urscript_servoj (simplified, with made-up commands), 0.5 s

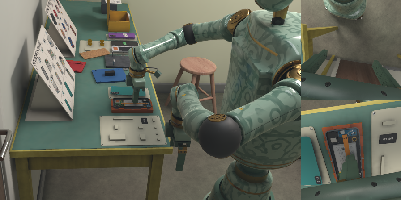R joints 47 58 -58 103 95 -101 62, 429 -333 42, 0 0 -100, -14 99 0, 0. L joints 92 37 -106 127 103 -93 121, 336 125 118, 0 1 -100, 0 100 1, 110. Torso joints 367. Base. Camera 581 1031 859, -14 -85 -51, -99 10 9
right: servoj([0.8137, 1.0068, -1.0150, 1.7923, 1.6636, -1.7696, 1.0874])
right: rq_move(255)
left: servoj([1.5977, 0.6374, -1.8572, 2.2226, 1.8054, -1.6167, 2.1043])
left: rq_move(0)
set_torso([0.367])
set_base([0.000, 0.000, 0.0000])

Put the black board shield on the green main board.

right: servoj([0.8316, 0.9456, -1.0539, 1.9301, 1.6715, -1.8711, 0.4452])
right: rq_move(176)
left: servoj([1.5963, 0.6379, -1.8576, 2.2224, 1.8033, -1.6162, 2.1038])
set_base([0.000, 0.000, -0.0003])
